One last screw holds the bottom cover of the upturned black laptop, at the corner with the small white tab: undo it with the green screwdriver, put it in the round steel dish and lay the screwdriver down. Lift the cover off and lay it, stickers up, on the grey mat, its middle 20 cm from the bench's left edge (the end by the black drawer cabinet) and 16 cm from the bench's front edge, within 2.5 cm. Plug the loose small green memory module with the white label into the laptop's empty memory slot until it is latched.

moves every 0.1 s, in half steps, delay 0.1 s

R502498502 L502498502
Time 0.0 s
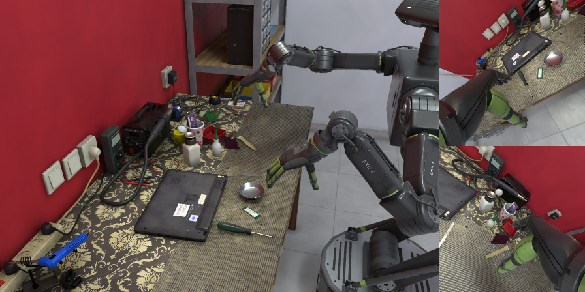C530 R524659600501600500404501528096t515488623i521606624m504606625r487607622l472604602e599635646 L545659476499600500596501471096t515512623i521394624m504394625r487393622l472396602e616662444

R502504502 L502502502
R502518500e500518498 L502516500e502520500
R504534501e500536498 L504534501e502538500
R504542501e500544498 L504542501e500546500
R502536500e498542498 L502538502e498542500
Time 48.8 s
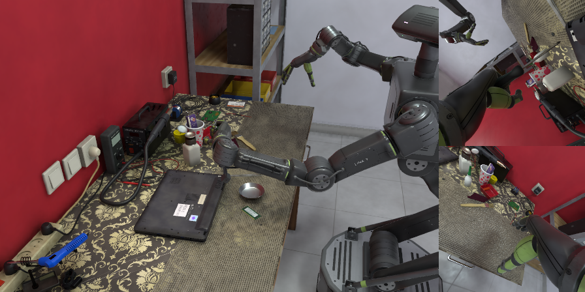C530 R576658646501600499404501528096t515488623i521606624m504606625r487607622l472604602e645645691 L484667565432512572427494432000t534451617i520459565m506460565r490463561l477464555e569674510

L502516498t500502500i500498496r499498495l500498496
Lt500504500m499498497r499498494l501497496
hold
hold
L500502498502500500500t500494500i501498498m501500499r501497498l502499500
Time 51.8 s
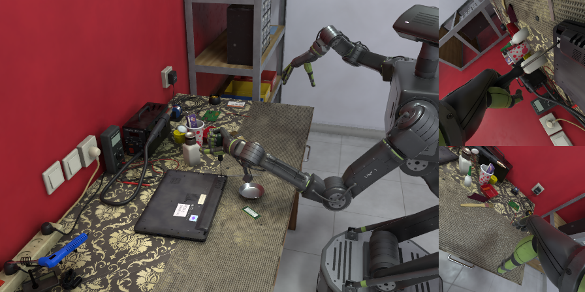C530 R576658646501600499404501528096t515488623i521606624m504606625r487607622l472604602e645645691 L477674553401511507493494400000t534453618i521459564m506460564r491464560l477463555e588698510

L509508475501440506500t500501500i500497498l500497500
L511506475499440506500t500503500i500497497l500497498
L513508473498438504500i500498496m500499497r500497495l501497497e543510606
L517508474500440502500t500503500i500498495r501498494l501498495e535498589
L519508474500440502500e528490582
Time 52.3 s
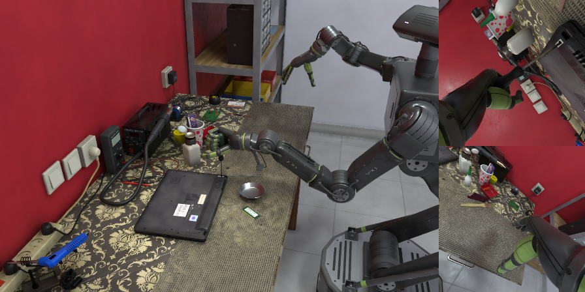C530 R576658646501600499404501528096t515488623i521606624m504606625r487607622l472604602e645645691 L481674543415510448551494414000t534456617i520459565m505460564r490463560l477462555e597702533

L521508478498440502500t500494499i501499498m501500499r500499498l502501499e519482571
L522508483498438502500t500494500i501498498r500497497l502501499e504480549
L526508485498438502500t500494500i501497497l502501498e485478522
L528506485498436502500t500494498i501498496m501499498l502499497e466474502
L530506488498434502500t500497498m500498497l501498496e451462492
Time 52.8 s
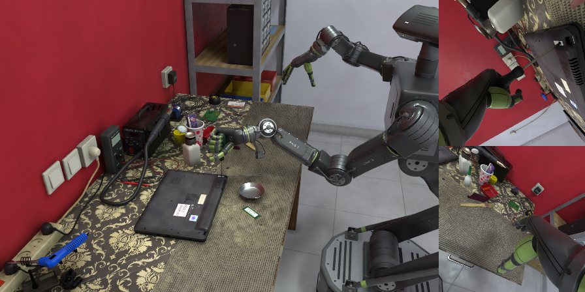C530 R577658646501600499404501528096t515488623i521606624m504606625r487607622l472604602e645645691 L487675537450510414586494450000t534451617i521459565m506460565r490463560l478464555e595695543

L532506490498434504500t500503500i500498495r500497495l501497496e440448494
L531506494498436502500e437432500
L529508498498440502500e438418510
L527506497498446502500t500499500i500498498m499500499r500498498l500499500e449412518
L519506496498466500500t500497498i500497498r499497497e470440512
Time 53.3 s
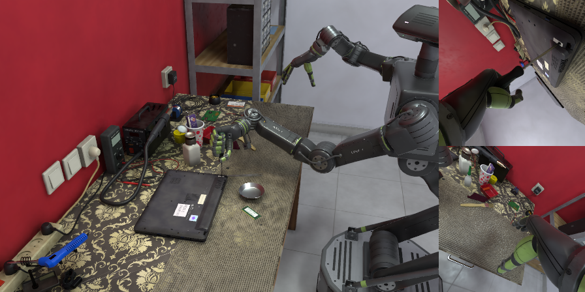C530 R576658646501600499404501528096t515488623i521606624m504606625r487607622l472604602e645645691 L497674536509509401600495509000t534453617i521459565m505460564r490463560l477463555e579676545

Lt500498498m499499499l500498499
Lt500500499i500497497l501498498
Li500498496m500498498r500497496l501498497
Lt500501499i500498495m501498497r501497495l502498496
hold
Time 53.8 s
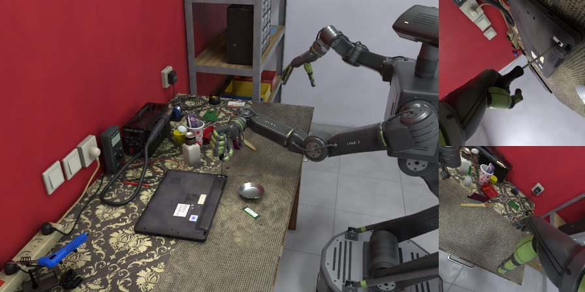C530 R576658646501600499404501528096t515488623i521606624m504606625r487607622l472604602e645645691 L498675536514509401599495514000t534452615i520459565m505460565r490463560l477462555e577673545

L502504496t500501503i501499498m501500499r500498497l501500498
L505494495498494500500t500500503i501498497r499497496
L507482493498490500500t500498502m500500498l501500497e486476498
L507474495498492500500t500496499i501498496e484476496
L503476494500498500500t500495498m499499497r500497495l501498496e491488493
